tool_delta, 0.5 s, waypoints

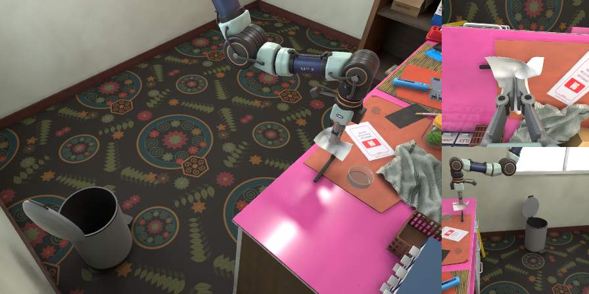R 329 671 655, 0 100 0, 63 0 77, 2. Base. Camera 1546, 0 73 68, 100 0 0

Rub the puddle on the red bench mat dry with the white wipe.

R499501500500500500503 B499646497
